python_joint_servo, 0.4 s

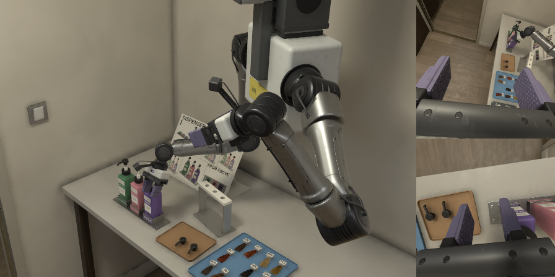R joints -8 4 12 94 24 -67 136, 403 -302 194, 40 21 -89, 47 -88 0, 40. L joints 21 58 23 125 -70 88 -14, 389 354 779, 43 -75 -51, -86 -51 3, 94. Torso joints 763. Base. Camera 743 1351 1313, -29 -84 -46, -95 33 1
right.servo_j([-0.138, 0.077, 0.210, 1.634, 0.418, -1.165, 2.371])
right.gripper.move(0.040)
left.servo_j([0.365, 1.011, 0.404, 2.174, -1.223, 1.537, -0.248])
left.gripper.move(0.094)
torso.move(0.763)
base.move(0.000, 0.000, 0.000)

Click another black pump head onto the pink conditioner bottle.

right.servo_j([-0.234, -0.052, 0.125, 1.570, 0.300, -0.971, 2.373])
left.servo_j([0.368, 1.013, 0.403, 2.173, -1.221, 1.537, -0.247])
